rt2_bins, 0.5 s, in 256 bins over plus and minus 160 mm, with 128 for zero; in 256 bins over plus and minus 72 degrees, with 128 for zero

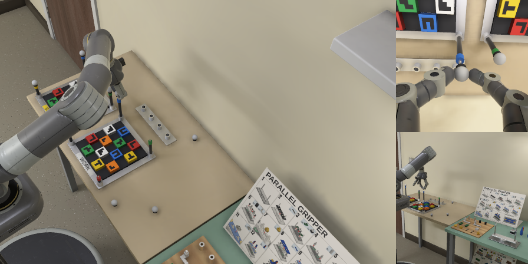R 617 166 181, 18 3 -98, 8 100 5, 19, tips 0 -23 176, 30 120 161, 0 19 178, -30 116 164. Base. Camera 18 -880 1476, 43 43 -79, 75 -66 5

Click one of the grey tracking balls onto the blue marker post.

0 128 127 118 129 128 128 254 128 145 121 128 120 134 128 102 114 128 120 133 128 128 128
